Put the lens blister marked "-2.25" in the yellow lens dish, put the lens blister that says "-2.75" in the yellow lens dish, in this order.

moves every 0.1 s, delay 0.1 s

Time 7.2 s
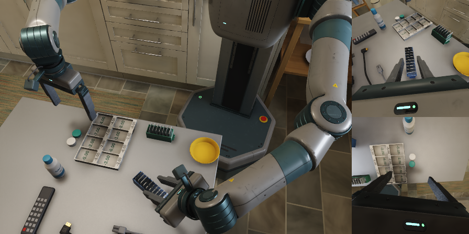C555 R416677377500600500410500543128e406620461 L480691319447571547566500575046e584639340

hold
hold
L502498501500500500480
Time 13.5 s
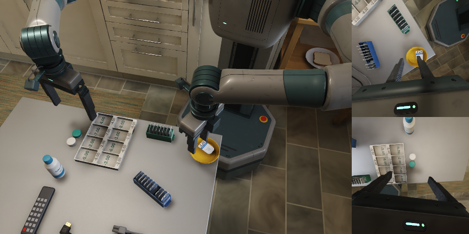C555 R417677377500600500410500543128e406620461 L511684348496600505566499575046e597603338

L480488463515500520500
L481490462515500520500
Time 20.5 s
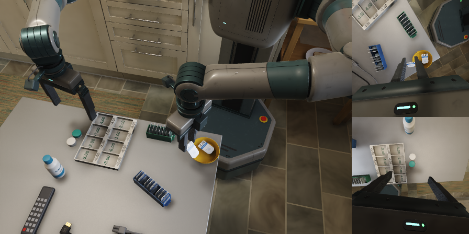C555 R417677377500600500410500543128e406620461 L505683349501600498566501575029e589598341

L525523515490500487500
L517521510493500492500
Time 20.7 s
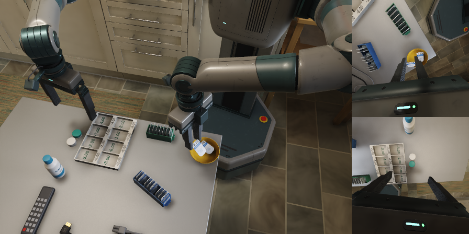C555 R416677377500600500410500543128e406620461 L510687352510599490566500575029e584596343

L511517506497500496500
L506511503
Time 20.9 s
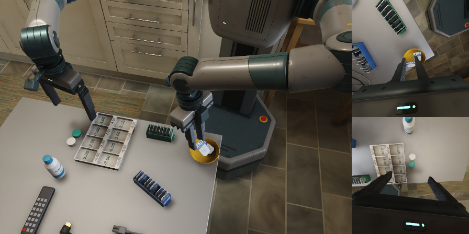C555 R416678377500600500410500543128e406620461 L513691353515598486566500575029e581596344

L503505502
hold
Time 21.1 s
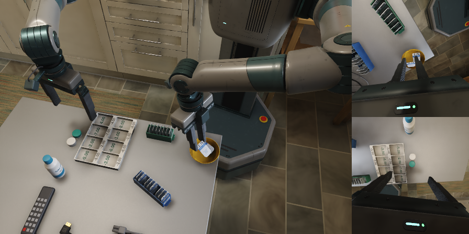C555 R417677377500600500410500543128e406620461 L513693354516598486566500575029e581597344

hold
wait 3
L500499500
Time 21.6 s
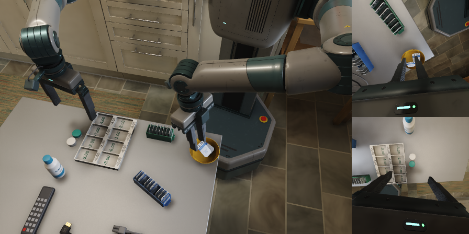C555 R417677377500600500410500543128e406620461 L513693354515598486566500575029e581597344

hold
hold
hold
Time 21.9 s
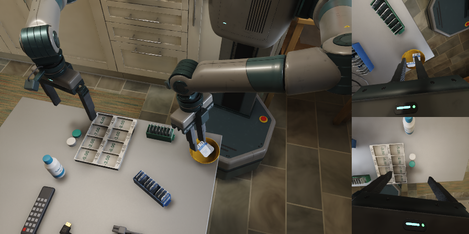C555 R416677377500600500410500543128e406620461 L513693354516598486566500575029e581597344

hold
L500506499
L499513498
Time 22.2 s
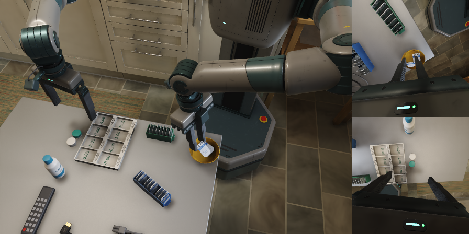C555 R417677377500600500410500543128e406620461 L513693354515598486566500575029e580597344

L499515498
L500512499500500500511
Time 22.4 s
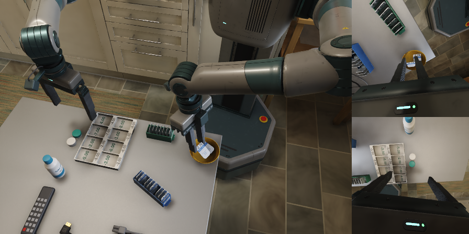C555 R417677377500600500410500543128e406620461 L513696353516598486566500575029e580599344

L501507500
hold
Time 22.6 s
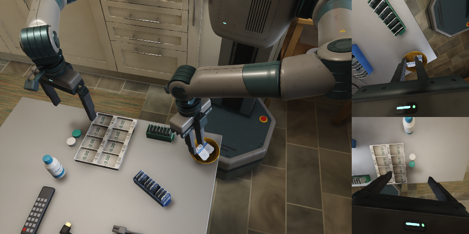C555 R416678377500600500410500543128e406620461 L512698353516598487566500575040e579600344

hold
hold
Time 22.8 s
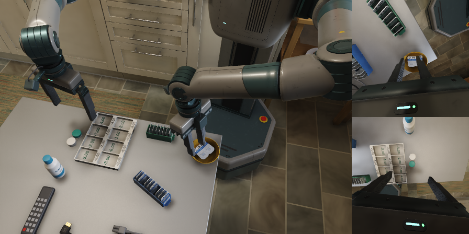C555 R417677377500600500410500543128e406620461 L512698353516598486566500575040e579601344

L501499500
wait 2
L501487500
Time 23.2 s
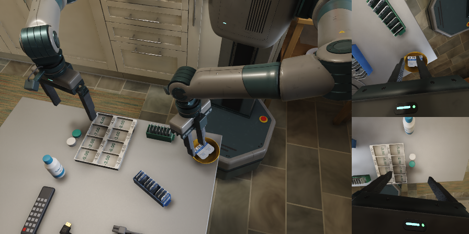C555 R417677377500600500410500543128e406620461 L512698353516598486566500575040e579601344

L502474500501500502516
L503458499503500505500e520477500
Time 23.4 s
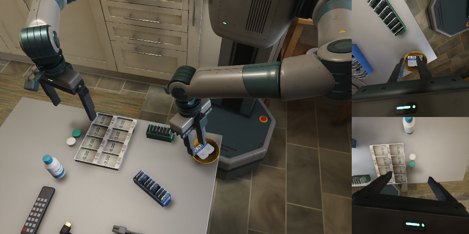C555 R416678377500600500410500543128e406620461 L512695353515598487566500575046e580599344

L506448498506500507528
L508442495508500509500
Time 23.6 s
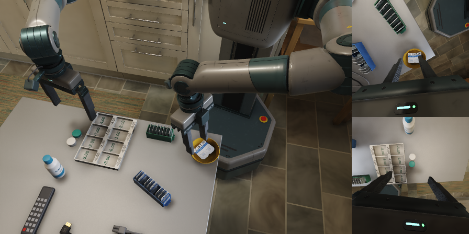C555 R416678377500600500410500543128e406620461 L513690353513598488566500575070e582597344

L510441494509500510517
L510449493508500509500
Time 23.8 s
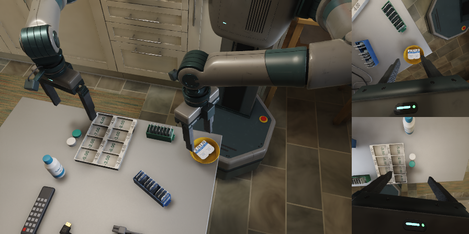C555 R417677377500600500410500543128e406620461 L514680352508599493566500575087e588592343

L509460494506500507500
L506475496504500504500
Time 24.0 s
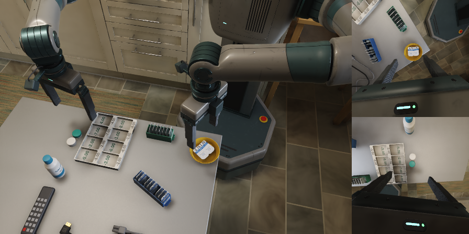C555 R417677377500600500410500543128e406620461 L516670350502600498566500575091e598589342

L503487499502500502500
hold
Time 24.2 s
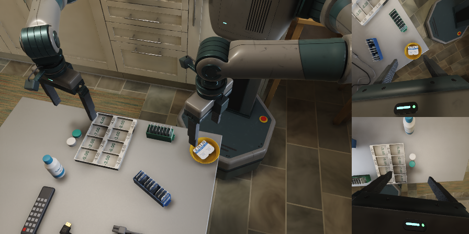C555 R417677377500600500410500543128e406620461 L516668350500600500566500575091e600589342

hold
hold
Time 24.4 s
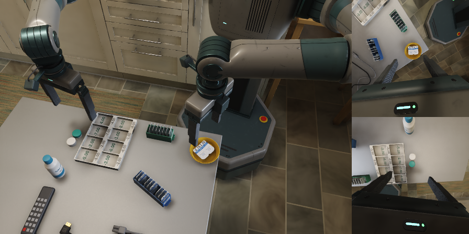C555 R416678377500600500410500543128e406620461 L516667350500600500566500575091e600589342

hold
hold
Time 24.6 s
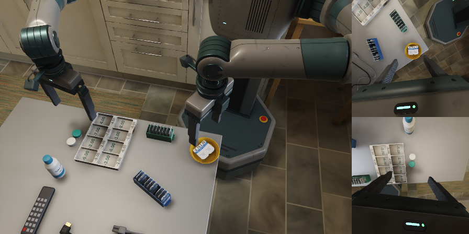C555 R416677377500600500410500543128e406620461 L516667350500600500566500575091e600588342

hold
hold
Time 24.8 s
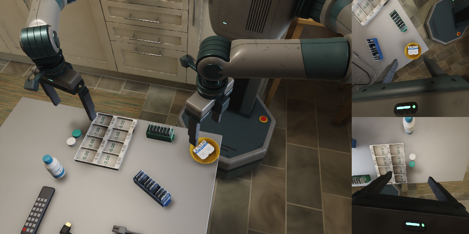C555 R417677377500600500410500543128e406620461 L516667350500600500566500575091e600588342

hold
hold
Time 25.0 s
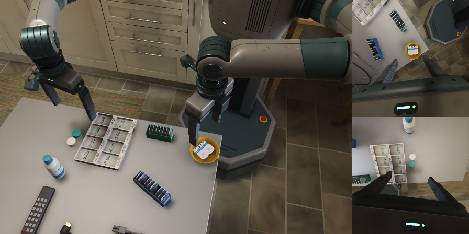C555 R417677377500600500410500543128e406620461 L516667350500600500566500575091e600588342

done
